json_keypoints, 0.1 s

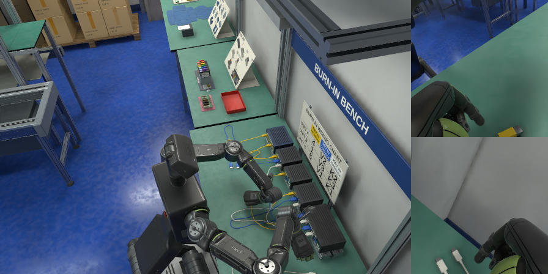R 426 -405 169, 16 0 -99, -1 -100 -1, 12, tips 15 28 124, 15 66 126, 6 43 74, -10 40 66, -21 39 60. L 384 2 58, 19 31 -93, 85 -53 0, 13, tips 15 -27 124, 15 -66 126, 6 -44 74, -10 -40 66, -21 -39 59. Base. Camera -91 -847 1498, 21 68 -70, 93 -37 -8
{"right": {"points": [406.0, -405.1, 287.4, 425.8, -388.8, 169.1, 425.4, -420.4, 168.9], "thumb": [15.0, 27.7, 124.0], "index": [15.3, 65.6, 125.5], "middle": [6.4, 43.1, 74.0], "ring": [-9.7, 40.0, 65.8], "little": [-21.1, 38.9, 59.6]}, "left": {"points": [360.8, -35.5, 169.3, 397.5, -6.9, 57.5, 369.8, 10.4, 57.6], "thumb": [14.8, -27.3, 124.3], "index": [15.3, -66.3, 125.5], "middle": [6.2, -43.7, 74.3], "ring": [-9.6, -40.2, 65.7], "little": [-21.3, -39.4, 59.2]}, "base": [0.0, 0.0, 0.000]}

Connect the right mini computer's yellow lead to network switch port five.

{"right": {"points": [406.1, -404.7, 287.3, 425.8, -388.7, 169.0, 425.5, -420.1, 168.9], "thumb": [15.1, 27.7, 124.0], "index": [15.4, 65.4, 125.2], "middle": [6.4, 43.4, 74.0], "ring": [-9.7, 40.2, 65.4], "little": [-20.9, 38.8, 59.7]}, "left": {"points": [367.4, -23.9, 156.5, 404.4, 4.8, 44.7, 375.2, 22.6, 44.8], "thumb": [15.4, -26.1, 124.3], "index": [15.2, -67.5, 125.5], "middle": [6.1, -43.2, 74.0], "ring": [-9.7, -40.3, 65.5], "little": [-20.9, -39.3, 59.3]}, "base": [0.1, 0.0, 0.000]}
